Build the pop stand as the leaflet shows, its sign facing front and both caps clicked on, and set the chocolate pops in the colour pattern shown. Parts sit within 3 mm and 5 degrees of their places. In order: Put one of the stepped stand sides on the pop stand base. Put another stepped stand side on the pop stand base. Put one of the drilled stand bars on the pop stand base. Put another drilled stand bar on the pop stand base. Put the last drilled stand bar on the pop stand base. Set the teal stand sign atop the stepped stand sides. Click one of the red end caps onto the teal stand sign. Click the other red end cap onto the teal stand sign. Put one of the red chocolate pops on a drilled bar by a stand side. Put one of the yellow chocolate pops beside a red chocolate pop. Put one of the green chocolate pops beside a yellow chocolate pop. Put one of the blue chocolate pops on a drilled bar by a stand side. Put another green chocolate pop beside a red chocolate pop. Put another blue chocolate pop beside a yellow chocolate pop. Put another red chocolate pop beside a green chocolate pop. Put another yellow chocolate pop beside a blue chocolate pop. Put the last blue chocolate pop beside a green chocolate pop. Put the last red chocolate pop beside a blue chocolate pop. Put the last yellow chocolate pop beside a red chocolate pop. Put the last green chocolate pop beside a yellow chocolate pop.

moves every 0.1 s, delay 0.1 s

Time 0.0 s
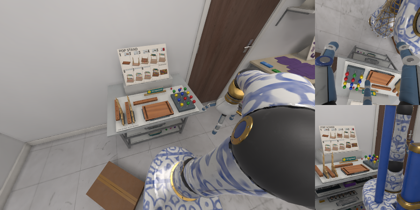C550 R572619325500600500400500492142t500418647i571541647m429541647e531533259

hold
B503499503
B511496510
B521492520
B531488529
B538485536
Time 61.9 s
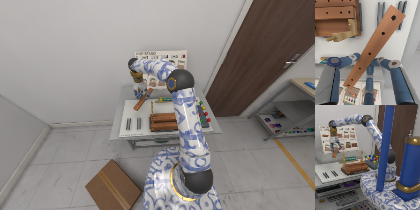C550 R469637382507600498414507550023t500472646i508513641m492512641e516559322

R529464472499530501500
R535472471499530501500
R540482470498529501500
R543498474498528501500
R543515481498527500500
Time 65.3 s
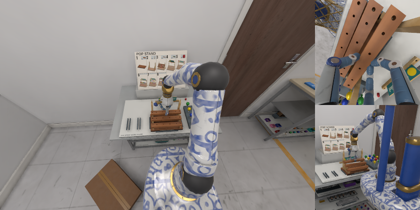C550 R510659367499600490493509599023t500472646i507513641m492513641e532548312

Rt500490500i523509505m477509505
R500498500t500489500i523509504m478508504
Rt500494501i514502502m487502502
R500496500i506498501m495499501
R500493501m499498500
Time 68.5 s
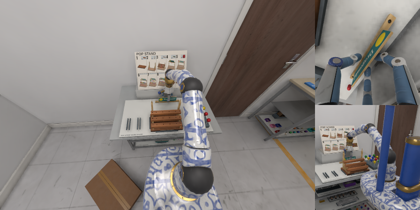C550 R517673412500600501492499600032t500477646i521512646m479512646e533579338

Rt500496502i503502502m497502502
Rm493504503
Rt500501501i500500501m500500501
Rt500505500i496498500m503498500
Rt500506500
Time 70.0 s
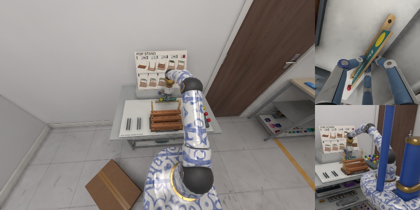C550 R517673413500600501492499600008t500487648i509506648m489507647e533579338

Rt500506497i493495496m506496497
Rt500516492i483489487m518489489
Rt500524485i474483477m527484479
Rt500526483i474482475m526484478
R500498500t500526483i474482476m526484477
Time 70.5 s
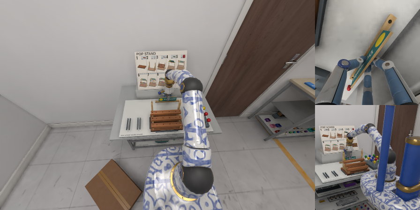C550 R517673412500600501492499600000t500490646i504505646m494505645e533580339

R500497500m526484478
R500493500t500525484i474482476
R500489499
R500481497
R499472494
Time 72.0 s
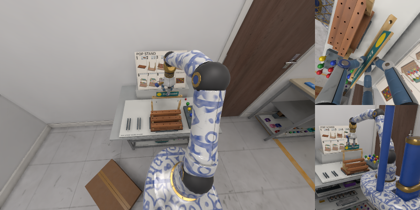C550 R512630384500600500492500600000t500490646i504505645m494505644e532548311

R495477470
R496484476
R497493485
R498500493
hold
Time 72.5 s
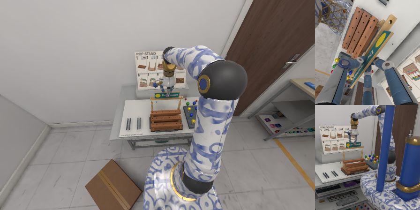C550 R510622372500600498493502600000t500490646i504505645m494505644e532540298

R500501500
hold
hold
R500500500
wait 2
R500501500
R500503501500499500500
R500504501
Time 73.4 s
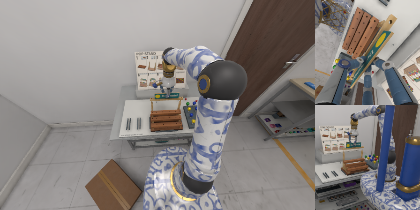C550 R510623372500600497493503600000t500490646i504505645m494505644e531540298

R500505500500499501500
R500505500
R500506500
R500506500
R500505500
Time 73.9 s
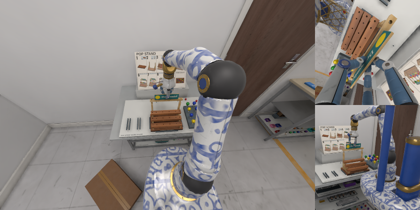C550 R509626372499600497491503600000t500490646i504505645m494505644e532541299

R500505500
R500505500
R500506500
R500506500
R500504500
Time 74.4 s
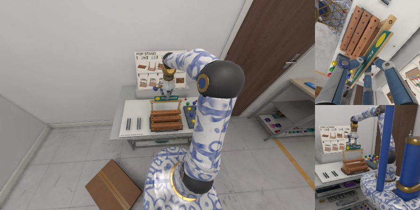C550 R509629372499600497491503600000t500490646i504505645m494505644e532541300

hold
R500500500
hold
hold
Rt500513493i485490489m514491490
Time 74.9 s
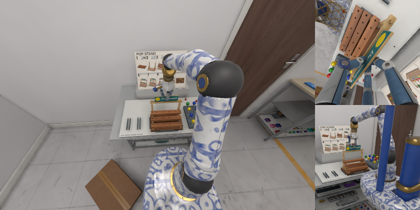C550 R509630372499600497491503600000t500490646i504505645m494505644e532541300

Rt500499500i499500500m501500500
R501499500i501500500m499500500
Rt500499500i501501500m499501500
R500499500t500499499i501500499m499501499
R500498500t500498499i502501499m498501499
R500495500t500492499i510504500m492504500
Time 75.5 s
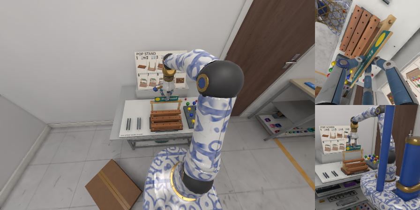C550 R510629372499600497491503600006t500487647i506506646m491507645e532541300

R500491500t500488500i515506501m489505502
R500481500t500492501i512505501
R502472501
R508471507501499500500m497501500
R516478514i501500500m498501500
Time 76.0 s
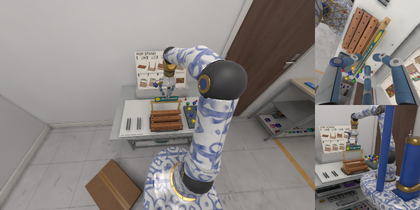C550 R510620373499600498491502600031t500476647i520512647m481511646e532540298

R525493523500498500500
R532509528e514513524
R535521531500498499500
R535527531501497500500
R533531529501497500500
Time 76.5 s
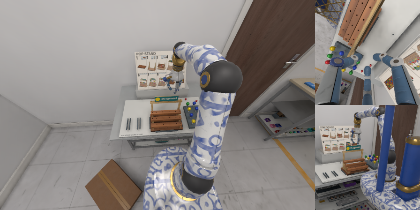C550 R524622386500600498488502599032t500476647i520512647m479512646e536545307

R533533528501497500500
R532534528502497499500
R531535527502497499500
R529536527502497500500
R530538526502497500500
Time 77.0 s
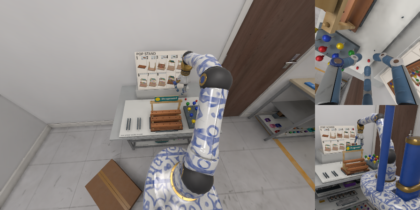C550 R541639401500600498482501598032t500476647i520512647m479512646e544557321

R529539525502497499500
R528539525501497499500
R526540524501497499500
R525540523502497500500
R520537519502498500500
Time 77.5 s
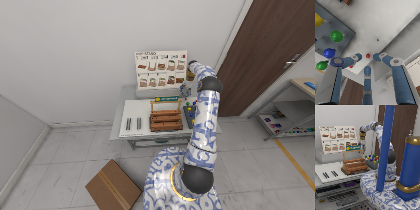C550 R555660413500600499477501597032t500476647i520512647m479512646e550576334

R515532514
R507523508501499499500
R502514503
R500507501
hold
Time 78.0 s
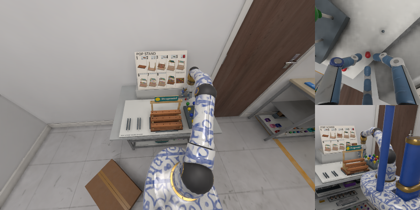C550 R561672419500600500475500597032t500476647i520512647m479512646e552590340

R500500500
hold
hold
hold
R500502500
R499506500500500501500
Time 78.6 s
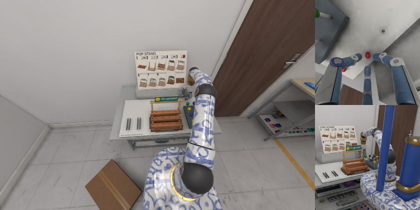C550 R561672419500600501475499597032t500476647i520512647m479512646e552590340

R499512500
R499515500
R500513499
R500508500
R500504500
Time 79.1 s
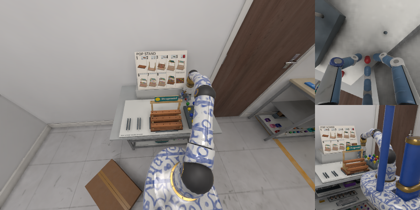C550 R560678419499600500475499597032t500476647i520512647m479512646e553592341

hold
hold
hold
Rt500506499i496498500m504498500
hold
Rt500506500i496497500m504498500
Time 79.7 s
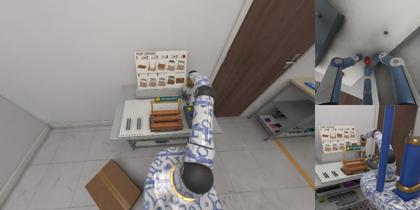C550 R560679419499600501475499597028t500479647i519511647m481511646e553593341

Rt500504500i496497500m504497500
Rt500504500i496497500m504497500
Rt500505500i496498500m504497500
Rt500505500i495498500m504498500
Rt500501500i499500500m501500500
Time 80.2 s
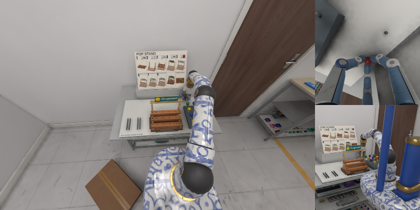C550 R560679419499600501475499597015t500486647i514508647m486508647e553593341

Rt500508495i488493493m512493493
Rt500517489i477486483m523486483
Rt500524485i470482476m530482476
Rt500522486i471483477m529484477
R499497499m529484478
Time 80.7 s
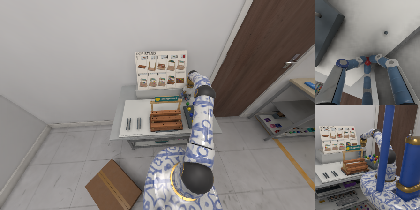C550 R560679419499600501475499597010t500488645i512506646m487506645e553593341

R498492498
R493485494
R485478489
R476471485
R469465483
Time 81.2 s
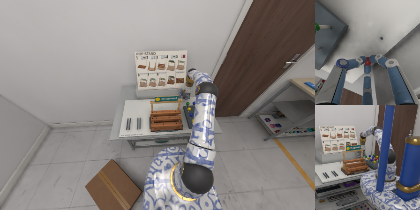C550 R556672415500600501475499597010t500489645i512506646m488507645e552586339

R463462482
R459463483
R457464485e484473485
R456465486
R455466487
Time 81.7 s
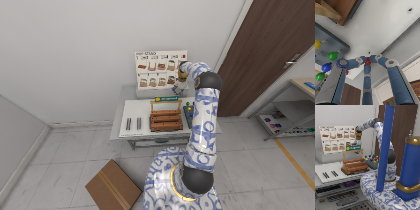C550 R536654407500600501475499597010t500489645i512506646m488507645e544567330

R453468487
R453470486
R452470486i471485477m529485478
R452471485
R452473484
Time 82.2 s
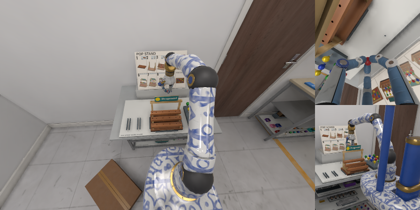C550 R512637399500600501475499597010t500489645i512506646m488507645e533557323

R453475480
R453477476
R458481470
R464485461
R476492457
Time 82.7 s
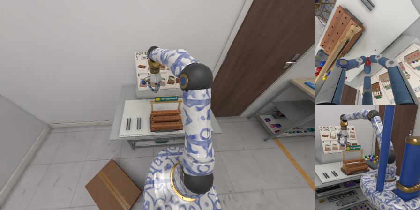C550 R488626386500600501475499597010t500489645i512507646m488507645e524551315

R490498459
R499503468
R503505480
R502505491
R501503497
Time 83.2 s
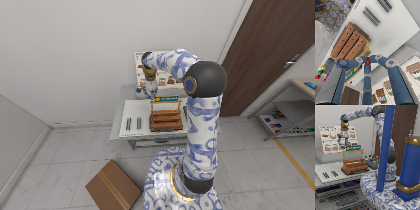C550 R485626370500600501475499597010t500489645i512507646m488507645e524542302

hold
hold
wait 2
R500501500
R500504499
R500506499501500499500
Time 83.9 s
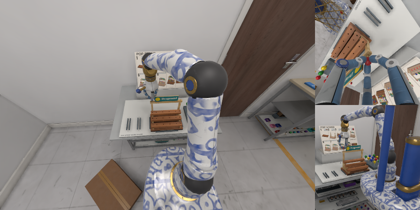C550 R485627369500600500475499597010t500489645i512507646m488507645e524542301

R500506499
R500505499
R501505500
R500506500
R500506500
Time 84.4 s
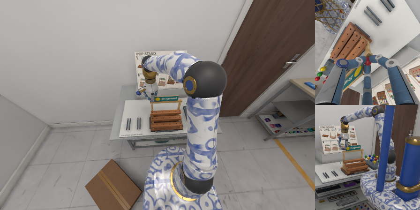C550 R485630369500600501475499597010t500489645i512507646m488507645e524542301

R500506500t500521487i470485477m530486478
R501505500
R500506500
R500506500
R500508500
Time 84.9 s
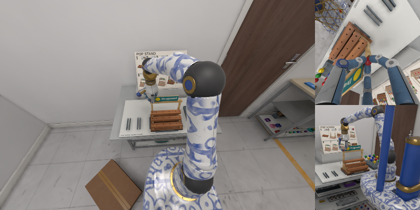C550 R485632369500600502475499597010t500489645i512507646m488507645e523543302

R500510500
R500511500
R501512500t500521487i471484478m528483478
R500500501500500500500
R500500501
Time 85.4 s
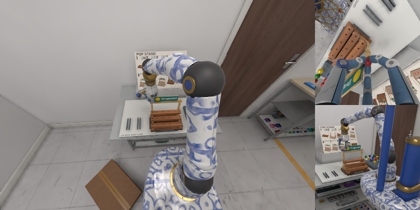C550 R484633370500600502475498597010t500489645i512507645m488507645e523543303

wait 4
R500500500
hold
hold
hold
Rt500519489i475486482m525486483
Rt500508496i489494494m511494494
R501501500499500499500t500499500i500500501m500500501
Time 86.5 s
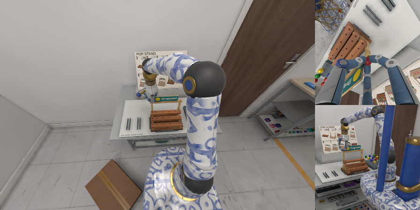C550 R485632369500600502475498597010t500489645i512506645m487507645e523543302

Ri501501500m499500500
Rt500499500i501501500m499501500
Rt500498499i501501499m499501499
Rt500495499i503502499m497502499
Rt500491501i507504500m493504500
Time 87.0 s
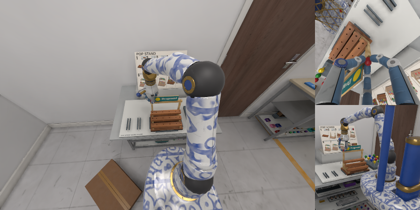C550 R485633369501600501475499597016t500485645i514508646m485508646e523543302

hold
Ri504503501m496502501
Rt500498501m499501501
hold
R500499500t500499500
R500495500
R500491500
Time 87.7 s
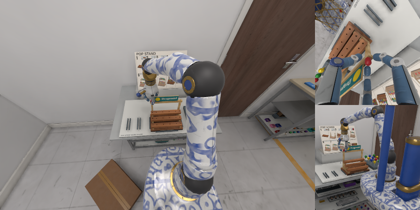C550 R485633369501600501475499597032t500477647i521512646m479512647e523543302

R501481502
R502470505500501500500
R505460510500502499500
R509454515500503498500
R517456522500504498500
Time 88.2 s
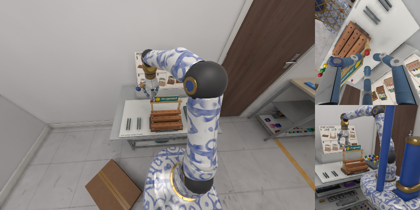C550 R486621371501600502476499597032t500476646i521512646m479512647e524542301

R526462526500505498500
R537474529500505498500
R543487530500505498500
R547502529500505498500
R548511528500505498500
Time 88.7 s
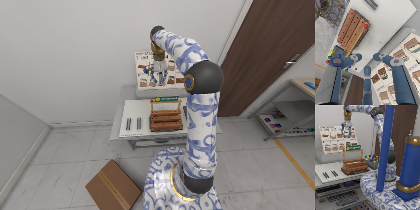C550 R500604385504600502484499599032t500476646i521512646m479512647e526545307

R548518525500506497500
R546522523500506497500
R545526522501506497500
R543529520501505497500
R543531518501505498500
